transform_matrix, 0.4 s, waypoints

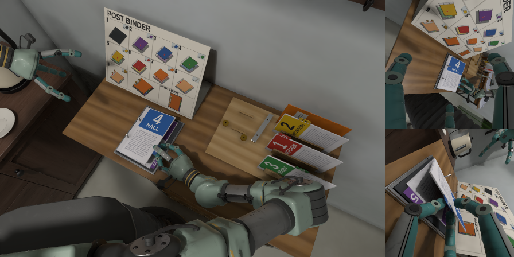R 381 -187 61, 75 62 -23, 61 -49 62, 19, tips 0 -17 146, 15 9 147, -15 10 147. L 618 64 234, 2 -71 -71, 42 -64 65, 142, tips 0 82 147, 71 -41 147, -71 -41 147. Base. Camera 99 -289 866, 40 -3 -92, -14 -99 -3
right matrix: -0.273 0.605 0.748 0.381 0.607 -0.495 0.622 -0.187 0.746 0.623 -0.233 0.061; gripper: 0.019; thumb: 0.000 -0.017 0.146; index: 0.015 0.009 0.147; middle: -0.015 0.010 0.147
left matrix: 0.908 0.418 0.023 0.618 0.311 -0.636 -0.706 0.064 -0.280 0.649 -0.708 0.234; gripper: 0.142; thumb: 0.000 0.082 0.147; index: 0.071 -0.041 0.147; middle: -0.071 -0.041 0.147
base: 0.000 0.000 0.000

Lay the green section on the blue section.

right matrix: -0.546 0.639 0.542 0.309 0.628 -0.115 0.769 -0.301 0.554 0.761 -0.339 0.110; index: 0.016 0.009 0.147; middle: -0.016 0.009 0.147
left matrix: 0.908 0.419 0.023 0.618 0.311 -0.637 -0.706 0.064 -0.281 0.648 -0.708 0.234
